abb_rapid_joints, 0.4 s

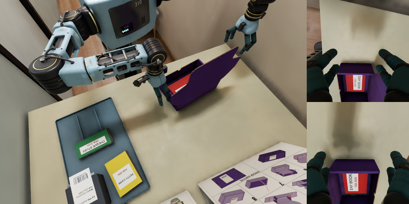R joints 101 38 -95 112 99 -88 -102, 415 -95 128, 0 1 -100, -100 7 0, 112, tips 19 -69 129, 19 70 129, -19 70 129, -19 -69 129. L joints 88 65 -71 97 91 -107 -152, 473 343 179, 0 0 -100, 100 -7 0, 80, tips 19 48 131, 19 -48 131, -19 -48 131, -19 47 131. Torso joints 642. Base. Camera 716 -313 706, -40 26 -88, 60 80 -3
T_ROB_R: MoveAbsJ [101.1,37.9,-94.8,112.2,98.8,-88.0,-102.0], vmax, fine, tool0;
T_ROB_R: g_MoveTo 111.7;
T_ROB_R: Set_thumb [18.6,-69.2,129.2];
T_ROB_R: Set_index [18.6,70.1,128.7];
T_ROB_R: Set_middle [-18.6,69.9,128.6];
T_ROB_R: Set_ring [-18.6,-69.3,129.1];
T_ROB_L: MoveAbsJ [87.5,65.1,-71.2,97.5,90.9,-106.8,-151.9], vmax, fine, tool0;
T_ROB_L: g_MoveTo 79.8;
T_ROB_L: Set_thumb [18.6,48.1,131.3];
T_ROB_L: Set_index [18.6,-47.8,131.0];
T_ROB_L: Set_middle [-18.6,-47.6,131.5];
T_ROB_L: Set_ring [-18.6,47.3,131.2];
Set_torso [642.3];
Set_base [0.0,0.0,0.0];

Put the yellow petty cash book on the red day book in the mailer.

T_ROB_R: MoveAbsJ [100.5,51.6,-95.8,107.7,97.3,-90.5,-120.3], vmax, fine, tool0;
T_ROB_R: Set_index [18.6,71.0,128.5];
T_ROB_R: Set_middle [-18.6,70.3,128.6];
T_ROB_R: Set_ring [-18.6,-69.7,128.9];
T_ROB_L: MoveAbsJ [87.7,65.0,-71.1,97.4,90.9,-106.9,-151.9], vmax, fine, tool0;
T_ROB_L: g_MoveTo 80.2;
T_ROB_L: Set_thumb [18.6,48.4,130.5];
T_ROB_L: Set_index [18.6,-48.1,130.6];
T_ROB_L: Set_middle [-18.6,-47.9,131.7];
T_ROB_L: Set_ring [-18.6,48.0,130.4];
Set_torso [641.4];
